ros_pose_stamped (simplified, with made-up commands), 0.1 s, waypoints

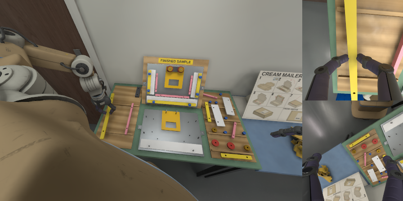R 416 -222 294, 0 0 -100, 0 100 0, 126, tips 0 -74 146, 0 74 147. L 188 472 56, 1 0 -100, 65 -76 0, 13, tips 0 15 145, 0 -14 146. Base. Head 40 52. Camera 73 51 631, 47 39 -79, 64 -77 0
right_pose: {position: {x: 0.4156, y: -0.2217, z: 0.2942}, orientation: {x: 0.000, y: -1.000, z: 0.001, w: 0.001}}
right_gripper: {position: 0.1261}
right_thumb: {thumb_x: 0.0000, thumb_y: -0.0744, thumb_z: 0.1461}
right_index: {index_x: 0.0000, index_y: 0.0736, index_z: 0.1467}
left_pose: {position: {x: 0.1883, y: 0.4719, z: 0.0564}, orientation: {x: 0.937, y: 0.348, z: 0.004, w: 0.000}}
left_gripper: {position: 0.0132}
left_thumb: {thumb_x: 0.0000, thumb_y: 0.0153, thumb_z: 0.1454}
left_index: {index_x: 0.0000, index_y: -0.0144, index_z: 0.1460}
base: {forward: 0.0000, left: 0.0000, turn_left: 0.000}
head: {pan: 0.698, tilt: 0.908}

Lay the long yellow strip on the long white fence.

right_pose: {position: {x: 0.4162, y: -0.2217, z: 0.2940}, orientation: {x: 0.000, y: -1.000, z: 0.000, w: 0.001}}
left_pose: {position: {x: 0.2291, y: 0.3762, z: 0.0703}, orientation: {x: 0.864, y: 0.504, z: 0.002, w: 0.001}}
left_gripper: {position: 0.0004}
left_thumb: {thumb_x: 0.0000, thumb_y: 0.0070, thumb_z: 0.1422}
left_index: {index_x: 0.0000, index_y: -0.0028, index_z: 0.1411}
base: {forward: 0.0002, left: 0.0005, turn_left: -0.001}
head: {pan: 0.694, tilt: 0.907}
